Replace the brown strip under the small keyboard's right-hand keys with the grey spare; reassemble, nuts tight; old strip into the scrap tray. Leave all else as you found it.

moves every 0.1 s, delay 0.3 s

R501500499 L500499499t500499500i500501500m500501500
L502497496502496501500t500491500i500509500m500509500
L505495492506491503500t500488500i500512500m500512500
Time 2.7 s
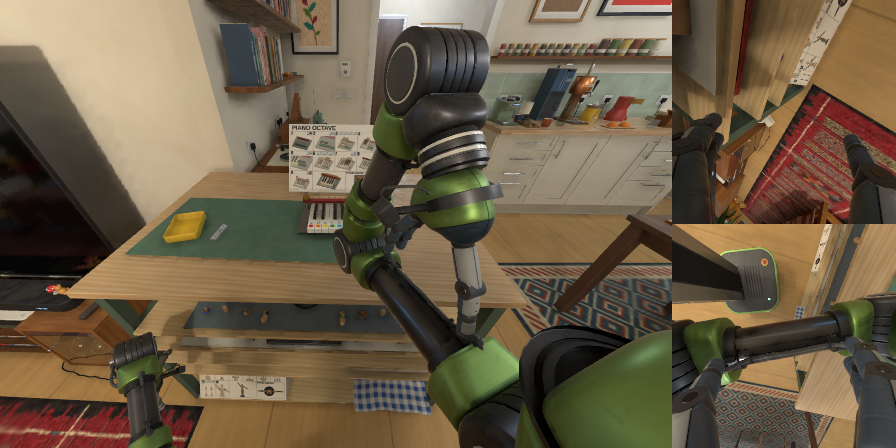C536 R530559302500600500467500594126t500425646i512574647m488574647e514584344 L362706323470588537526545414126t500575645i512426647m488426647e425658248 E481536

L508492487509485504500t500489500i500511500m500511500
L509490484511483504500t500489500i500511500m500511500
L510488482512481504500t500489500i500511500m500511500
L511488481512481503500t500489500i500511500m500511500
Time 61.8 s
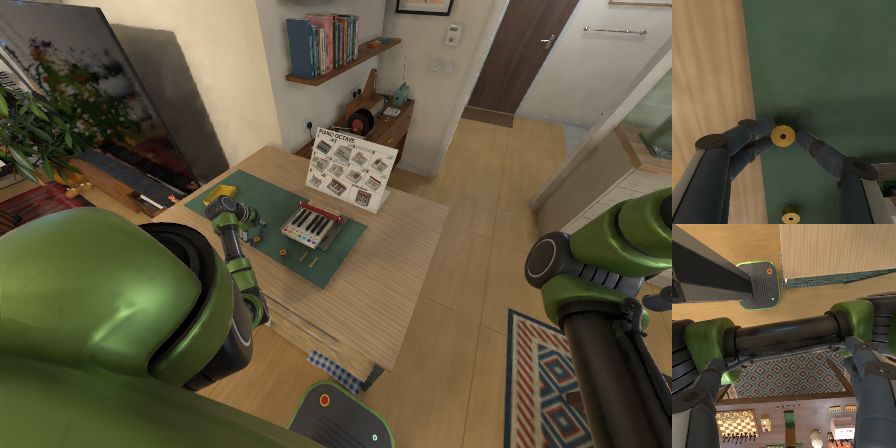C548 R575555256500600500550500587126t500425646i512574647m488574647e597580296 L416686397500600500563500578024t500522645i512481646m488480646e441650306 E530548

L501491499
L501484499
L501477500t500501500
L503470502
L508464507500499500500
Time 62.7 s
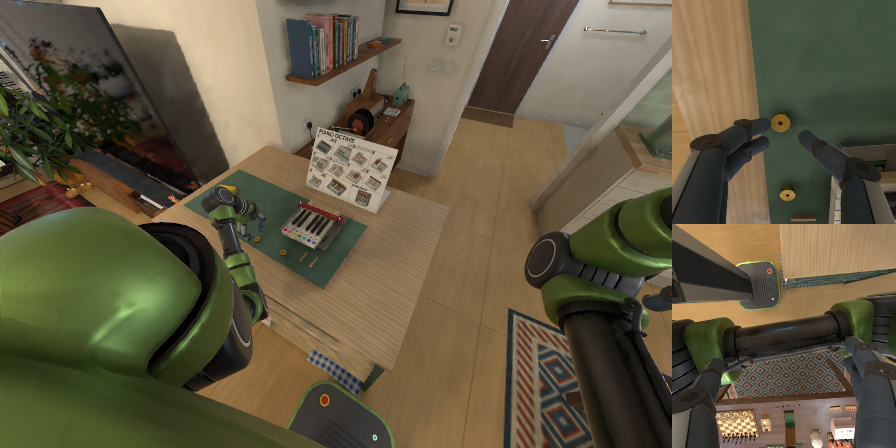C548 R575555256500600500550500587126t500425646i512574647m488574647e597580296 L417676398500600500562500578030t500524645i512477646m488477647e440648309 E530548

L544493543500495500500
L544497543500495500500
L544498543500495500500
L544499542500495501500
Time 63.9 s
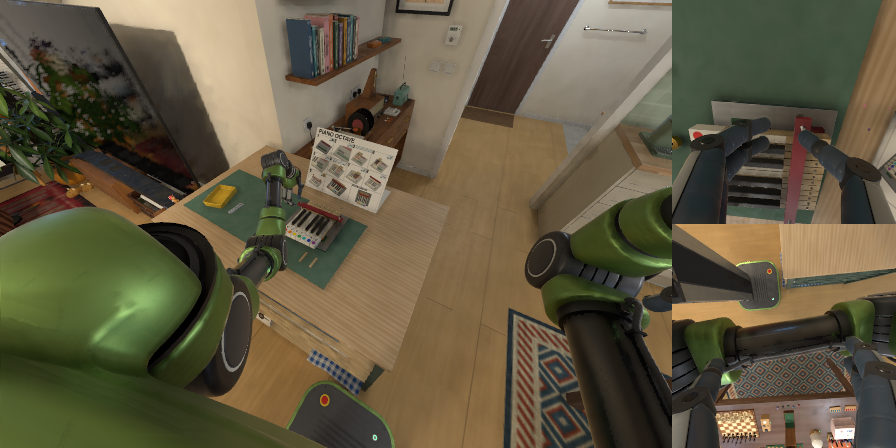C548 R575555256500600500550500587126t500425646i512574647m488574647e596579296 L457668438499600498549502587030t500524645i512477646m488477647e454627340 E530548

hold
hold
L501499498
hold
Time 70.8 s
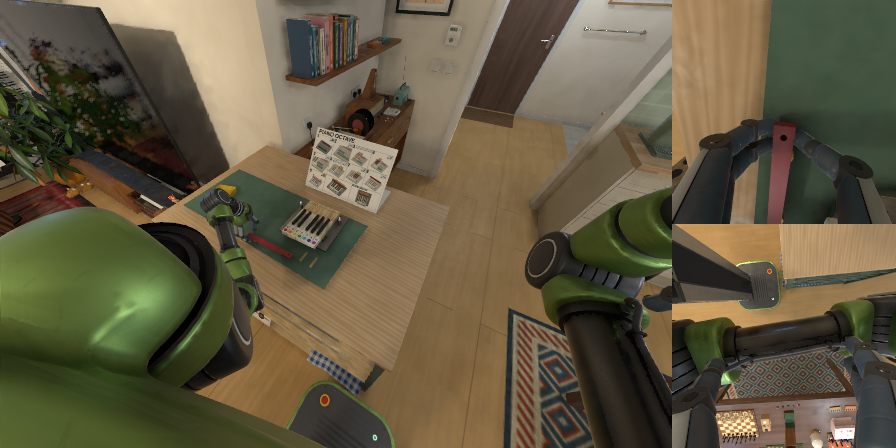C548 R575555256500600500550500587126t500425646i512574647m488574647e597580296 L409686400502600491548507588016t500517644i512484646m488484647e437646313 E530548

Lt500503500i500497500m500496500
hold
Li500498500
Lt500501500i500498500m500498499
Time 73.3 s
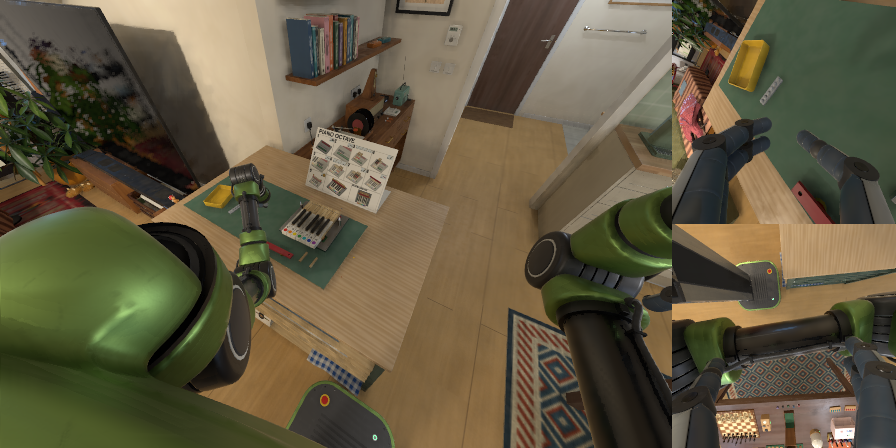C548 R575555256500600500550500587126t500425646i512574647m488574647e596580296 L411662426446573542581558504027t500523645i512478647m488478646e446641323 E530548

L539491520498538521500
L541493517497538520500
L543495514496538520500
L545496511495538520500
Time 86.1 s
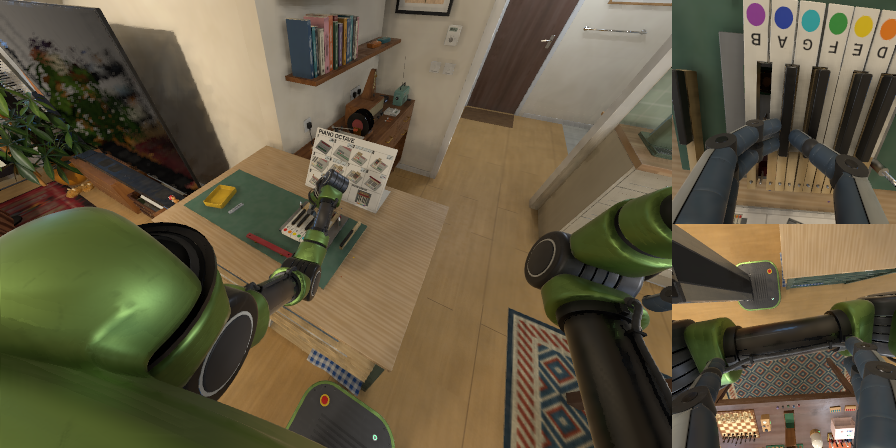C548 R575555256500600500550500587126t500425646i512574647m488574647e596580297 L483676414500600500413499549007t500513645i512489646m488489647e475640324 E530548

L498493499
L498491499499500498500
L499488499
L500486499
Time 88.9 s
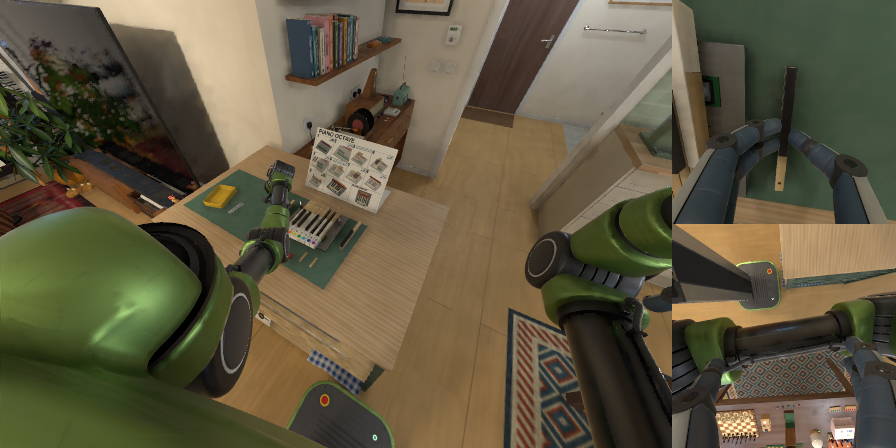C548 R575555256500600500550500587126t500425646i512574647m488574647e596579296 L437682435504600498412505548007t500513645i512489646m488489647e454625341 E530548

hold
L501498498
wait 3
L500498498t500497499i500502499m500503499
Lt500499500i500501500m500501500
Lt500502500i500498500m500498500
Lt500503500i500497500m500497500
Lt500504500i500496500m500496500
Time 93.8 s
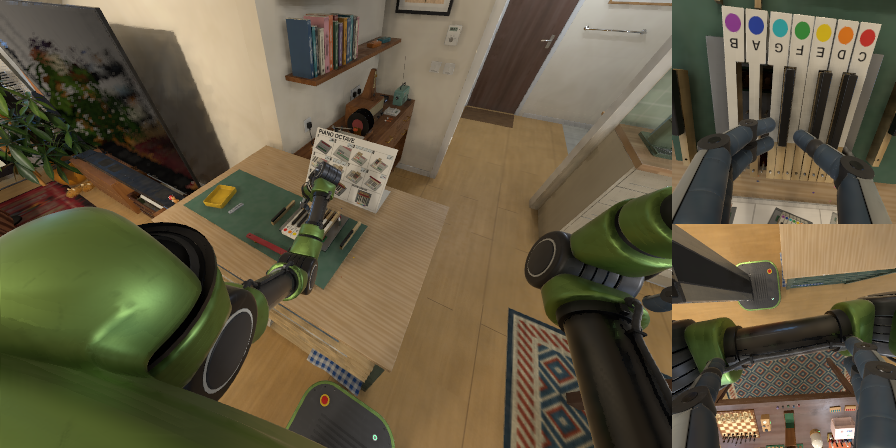C548 R575555256500600500550500587126t500425646i512574647m488574647e596579296 L477671417500600500412500548019t500519645i512482647m488482647e473638327 E530548

L500510499t500499500i500501500m500501500
L500507499t500496499i500503499m500503499
L500504499t500501501i500500501m500499501
hold
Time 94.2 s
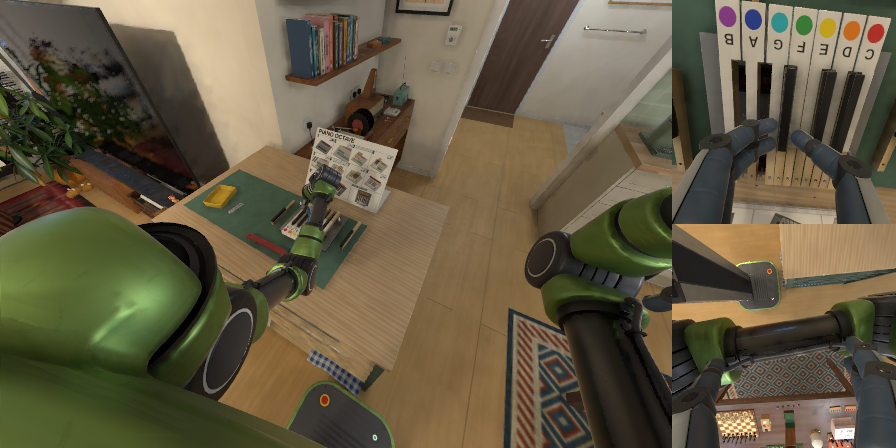C548 R575555256500600500550500587126t500425646i512574647m488574647e596579296 L477674417500600500412500548014t500516645i512484646m488485646e473638327 E530548

Lm500498501
Lt500502501
hold
Li500499500m500498500
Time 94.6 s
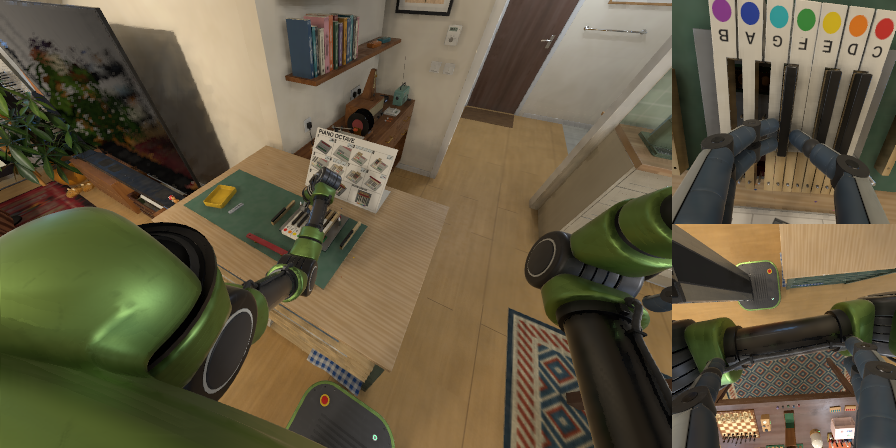C548 R575555256500600500550500587126t500425646i512574647m488574647e596579297 L477676418500600500412500548011t500515645i512486646m488486646e473638326 E530548

Lt500496500i500505500m500504500
hold
Lt500496500
Lt500499500i500501500m500501500
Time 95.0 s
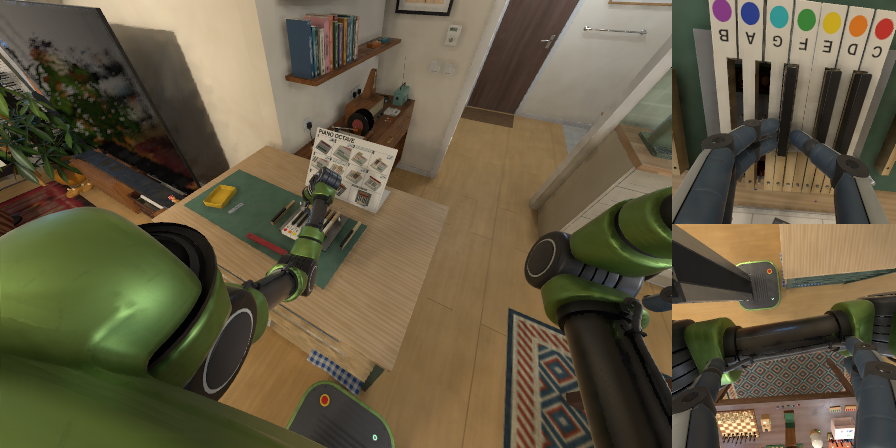C548 R575555256500600500550500587126t500425646i512574647m488574647e596580297 L477676418500600500412500548012t500515645i512486646m488486646e473638327 E530548

Lt500496498i500503498m500503498
Lt500492496i500506497m500505497
L500501498
L500498498m500505498
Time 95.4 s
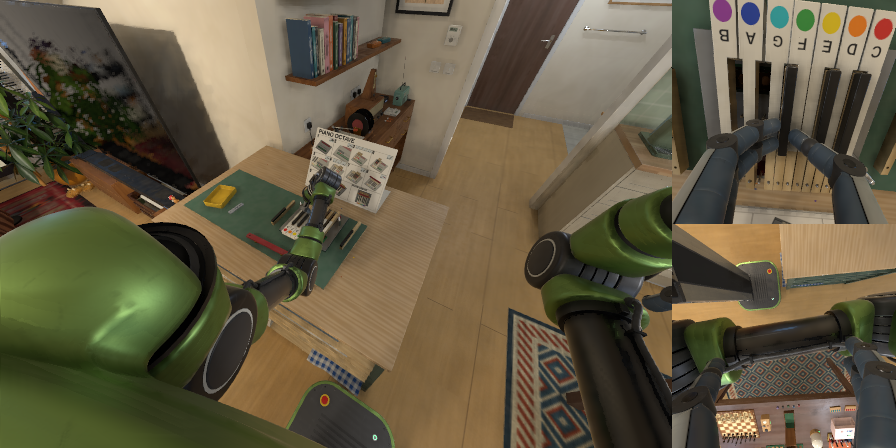C548 R575555256500600500550500587126t500425646i512574647m488574647e596580297 L477676418499600500412499548008t500513646i512488647m488488647e473638327 E530548

L500496498
L500494498501500499500
L500492498
L500491498
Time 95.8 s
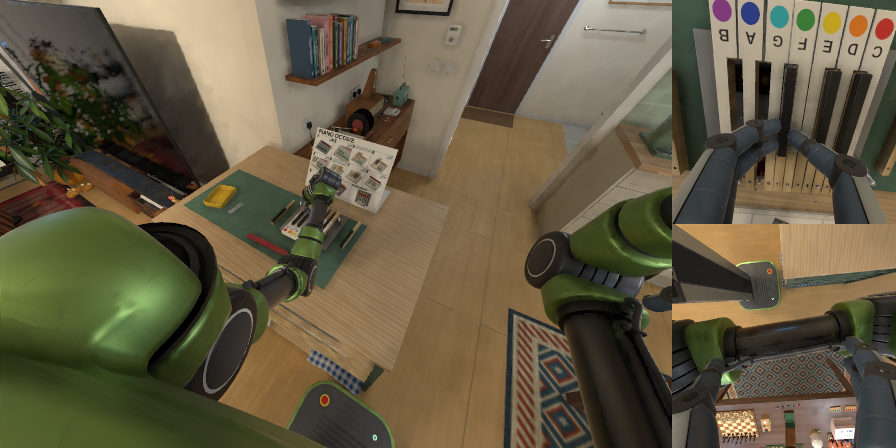C548 R575555256500600500550500587126t500425646i512574647m488574647e596579296 L477676417500600500412500548007t500512645i512488646m488488646e473638326 E530548

L500489499
L500487499
L500484499
L499482499
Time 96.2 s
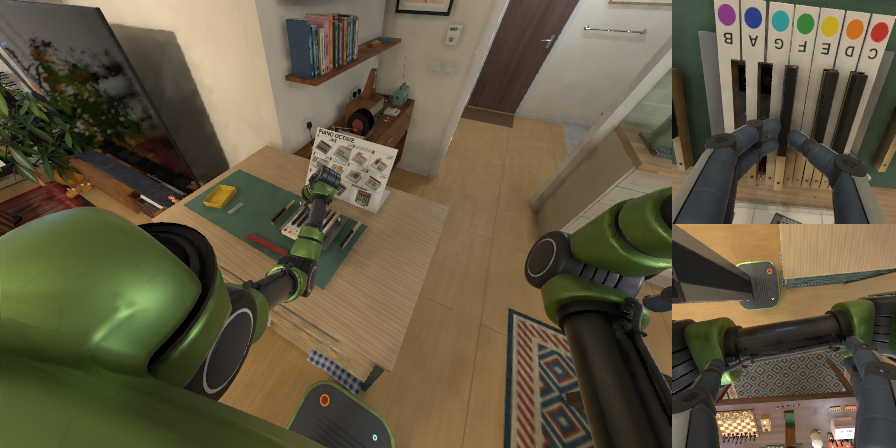C548 R575555256500600500550500587126t500425646i512574647m488574647e596579296 L477674417500600501412500548007t500512645i512488646m488488646e472639326 E530548

L494481501
L484483504
L473486507
L463490510
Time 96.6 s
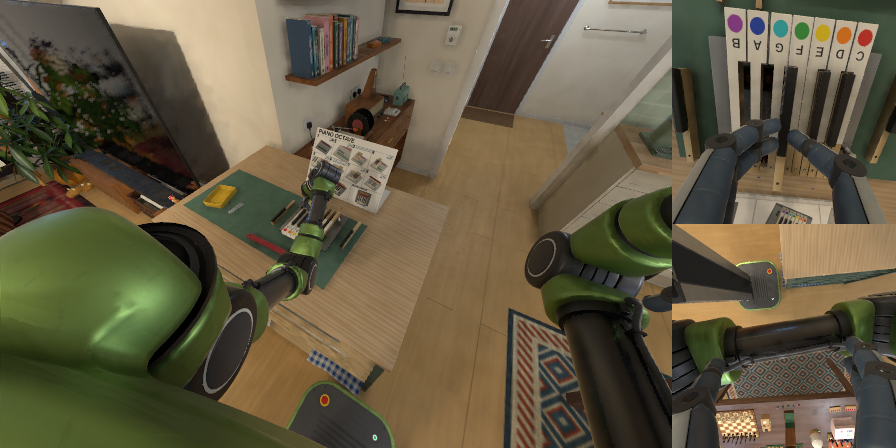C548 R575555256500600500550500587126t500425646i512574647m488574647e596579296 L477669417500600501412500548007t500512645i512488646m488488646e473638327 E530548

L455494513
L448497515
L444498517
L441498518500500500500
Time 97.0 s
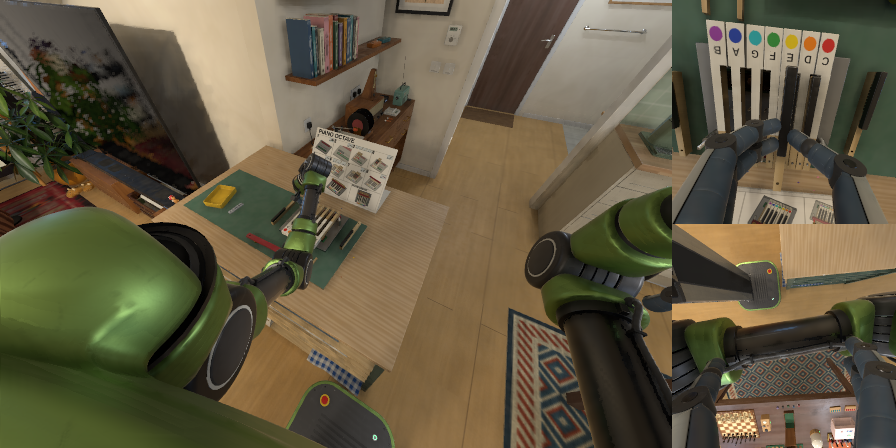C548 R575555256500600500550500587126t500425646i512574647m488574647e596579296 L467664420500600501412500548007t500512645i512488646m488488646e470636330 E530548

L440499518
L440501517499500500500
L444507516
L450514514
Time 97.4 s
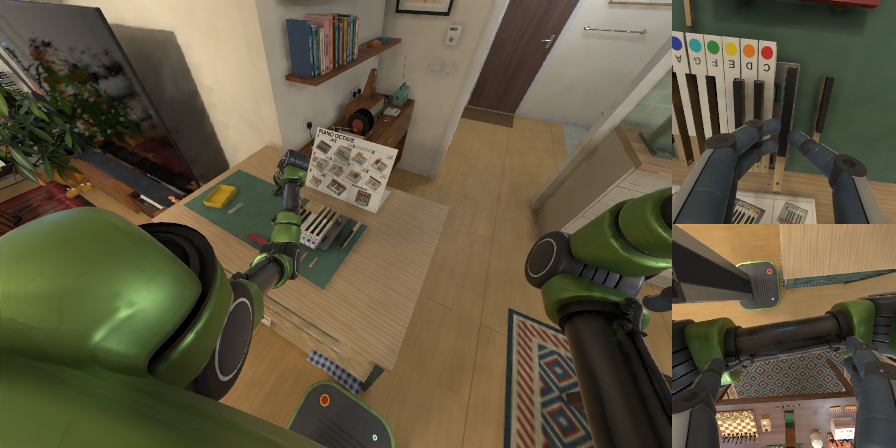C548 R575555256500600500550500587126t500425646i512574647m488574647e596579296 L448664427501600500412501548007t500512645i512488646m488488646e462633334 E530548

L462523510
L476530506501500500500
L489531502
L497529500
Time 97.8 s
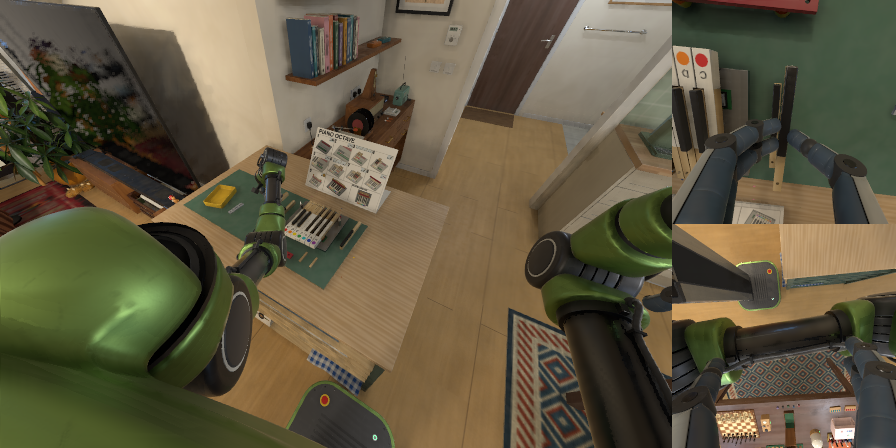C548 R575555256500600500550500587126t500425646i512574647m488574647e596579296 L429668433501600499412502548007t500512645i512488646m488488646e453627339 E530548

L500523498
L500516498
L500509498
hold
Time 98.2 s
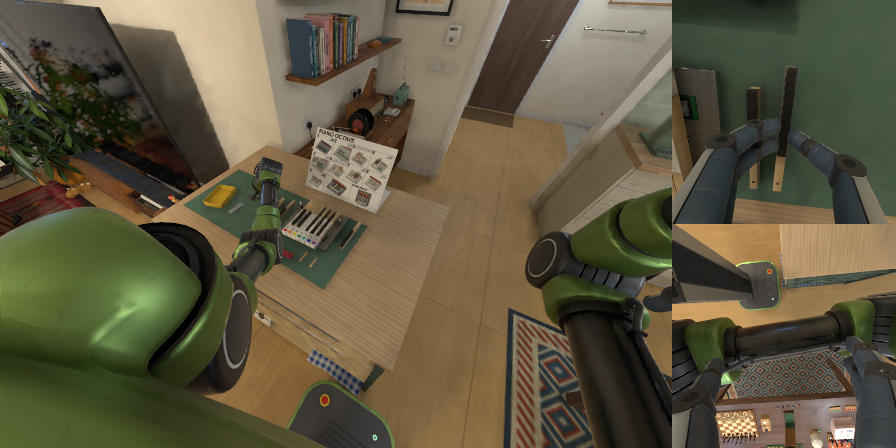C548 R575555256500600500550500587126t500425646i512574647m488574647e597579296 L424679434501600499412502548007t500512645i512488646m488488646e450626340 E530548

hold
hold
hold
hold
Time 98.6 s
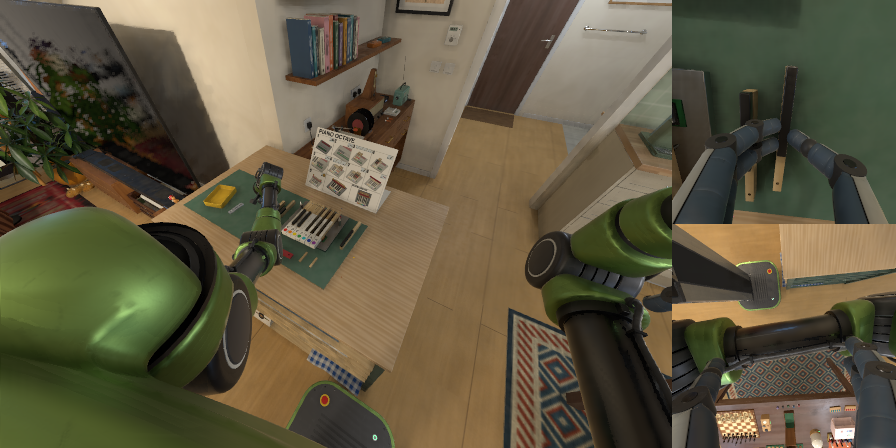C548 R575555256500600500550500587126t500425646i512574647m488574647e596579296 L424682434501600499412501548007t500512645i512488646m488488646e450626339 E530548

hold
L501498498
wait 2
L501498499
Lt500494498i500506498m500506498
hold
Lt500496499i500505499m500505499
Lt500498500i500502500m500501500
Lt500501500i500499500m500499500
Lt500502500i500498500m500497500
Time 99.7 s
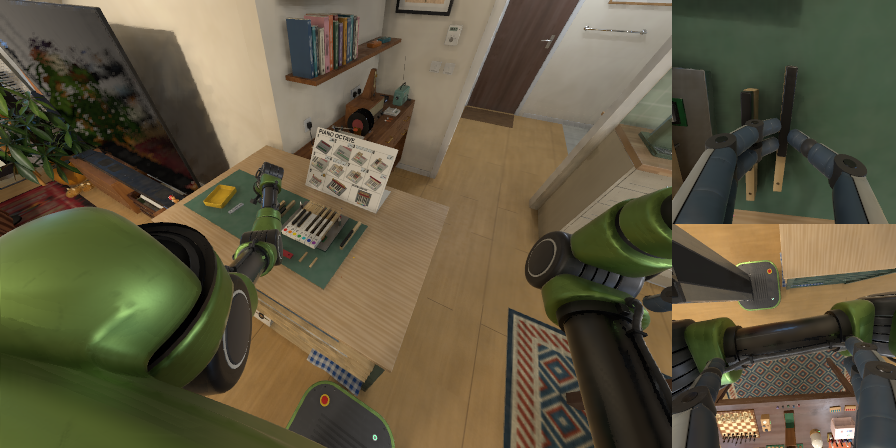C548 R575555256500600500550500587126t500425646i512574647m488574647e596579296 L424682434501600499412501548007t500512645i512488646m488488646e450626339 E530548

Lt500503499i500496499m500496499
Lt500503499
Lt500503500i500496500m500497500
hold
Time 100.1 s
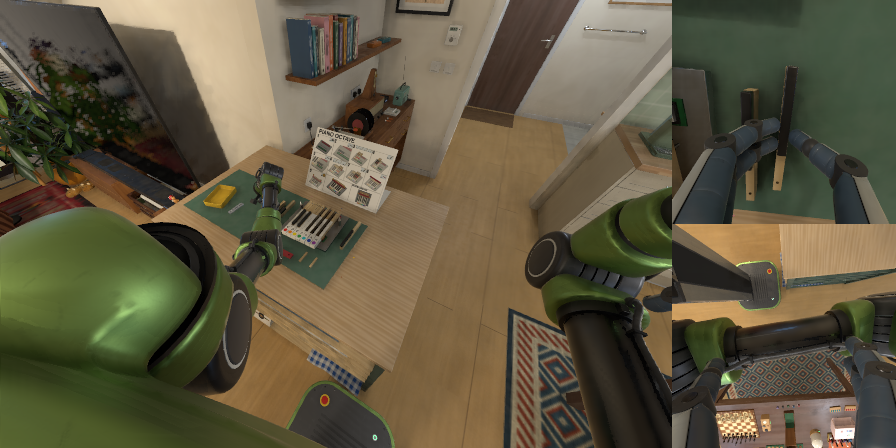C548 R575555256500600500550500587126t500425646i512574647m488574647e596579296 L424682434501600499412501548011t500514645i512487647m488486646e450626339 E530548

Lt500502501
L500496498
L501492498i500499500m500499500
L501485498t500501500
L503478497
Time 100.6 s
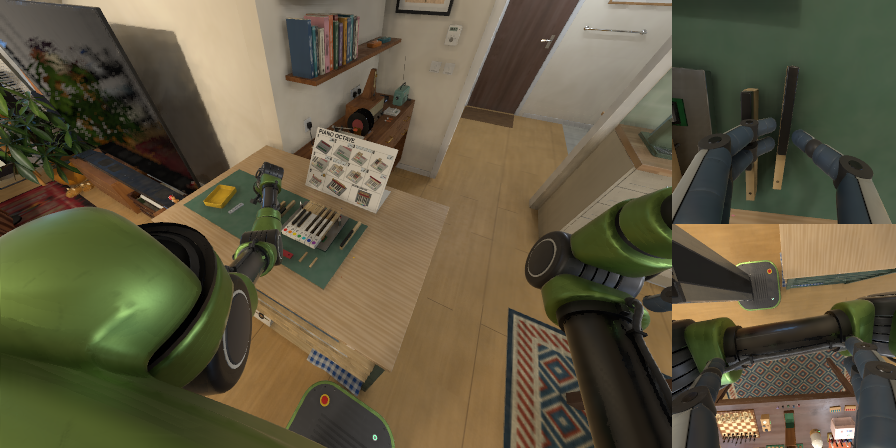C548 R575555256500600500550500587126t500425646i512574647m488574647e596579296 L424682434501600499412501548017t500517645i512483646m488483646e450626339 E530548

L510471494
L520468490
L534472484501500501500
L547479479501500502500
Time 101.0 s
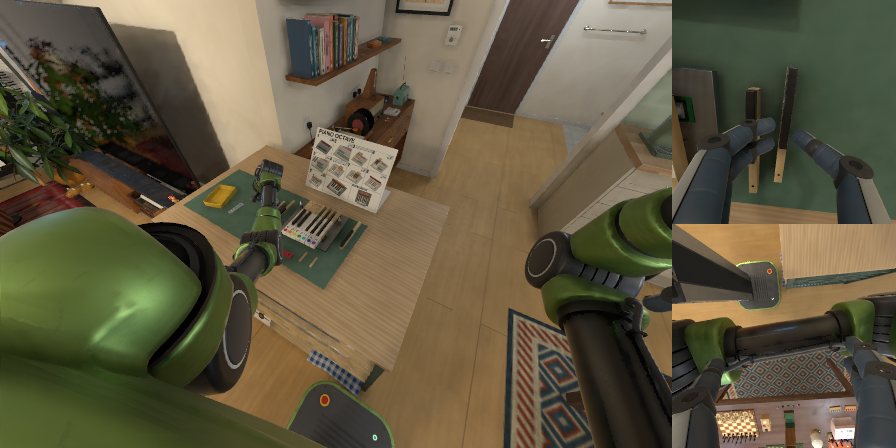C548 R575555256500600500550500587126t500425646i512574647m488574647e596579296 L425678434501600500412501548019t500519645i512482646m488482646e450626339 E530548

L556488475501500502500
L560494473501500503500
L562498472
L562499472501500502500
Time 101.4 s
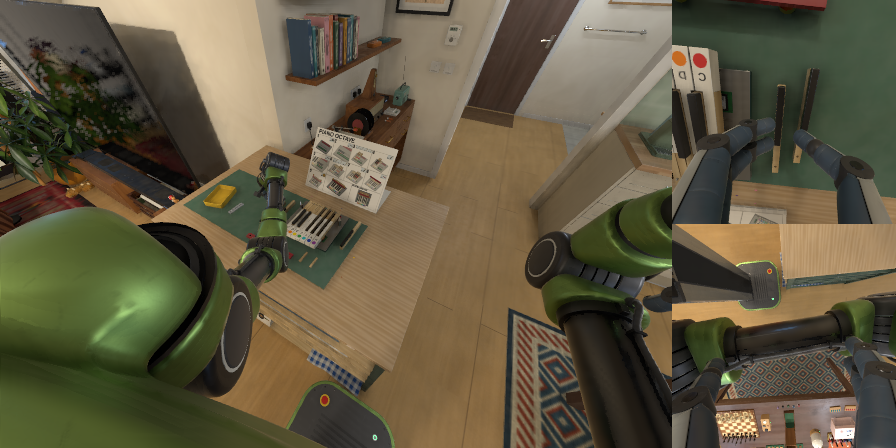C548 R575555256500600500550500587126t500425646i512574647m488574647e597579296 L437668429500600501412499548019t500519645i512482646m488482646e457633334 E530548

L562499472501500502500
L561500472501500502500
L560500473500500502500
L557501474500500502500
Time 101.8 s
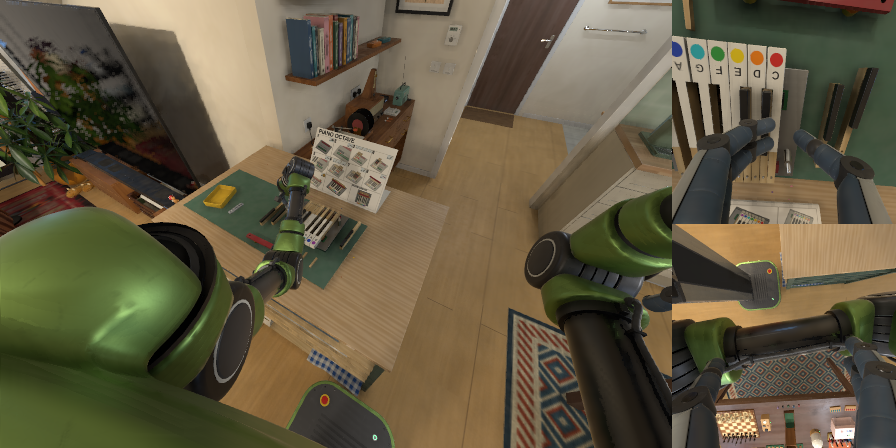C548 R575555256500600500550500587126t500425646i512574647m488574647e596579296 L456667421497600502412496548019t500519645i512482646m488482646e464638328 E530548

L552502477500500502500
L544505480501500502500
L532509485
L522511490
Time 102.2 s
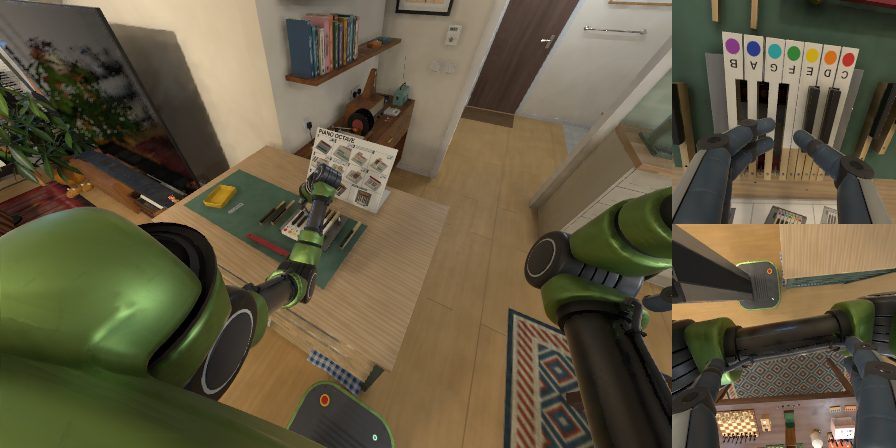C548 R575555256500600500550500587126t500425646i512574647m488574647e596579296 L477668412494600504413493548019t500519645i512482646m488482646e473641322 E530548

L511508494
L505504497
hold
hold
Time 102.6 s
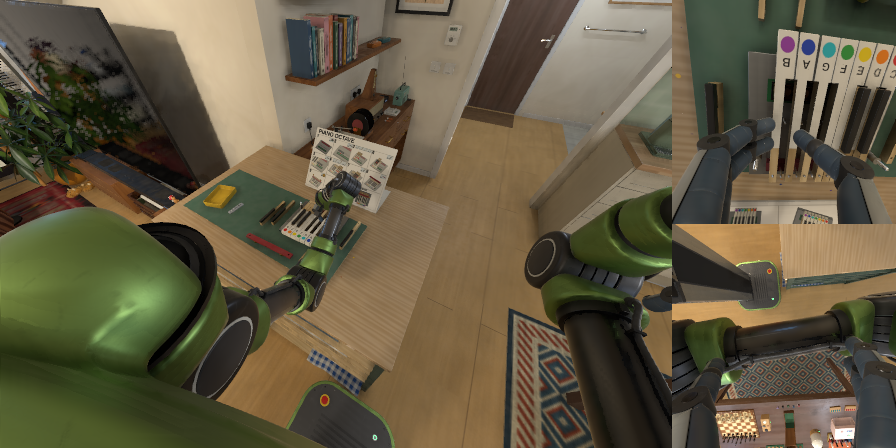C548 R575555256500600500550500587126t500425646i512574647m488574647e596579296 L489671407492600505413491548019t500519645i512482646m488482646e478643319 E530548

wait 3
L499499499
L498500499
hold
hold
L500499499
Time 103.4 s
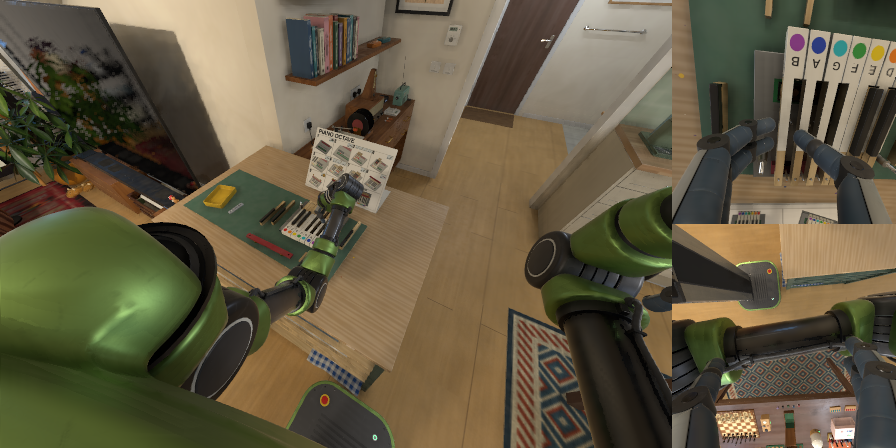C548 R575555256500600500550500587126t500425646i512574647m488574647e596579296 L491672406492600504413491548019t500519645i512482646m488482646e479643318 E530548

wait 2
L500506499t500499500i500501500
L500513499t500496498i500503499m500503499
L500517499t500499500i500501500m500500501
L500516499t500497499i500502499m500502499
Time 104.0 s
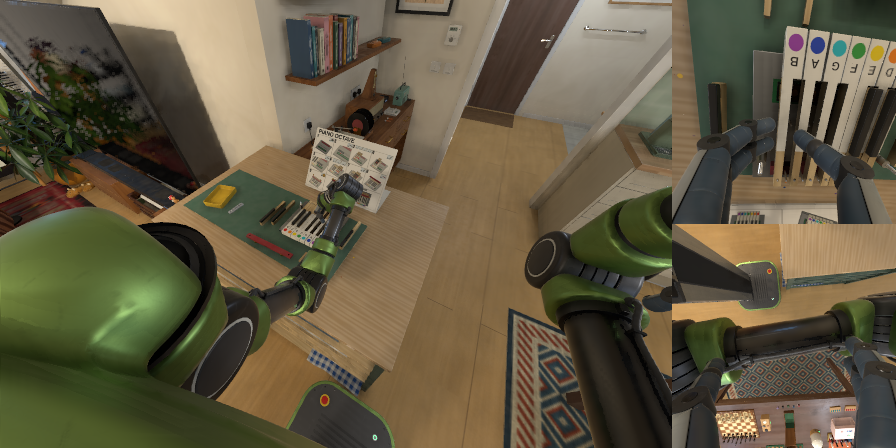C548 R575555256500600500550500587126t500425646i512574647m488574647e596579296 L490672406492600505413491548019t500519645i512482646m488482646e479643318 E530548

L500513499t500495499i500504499m500504499
L500510498t500499501i500501501m500502501
L500505499t500501500i500501500m500501500
Lt500498499i500502499m500502499
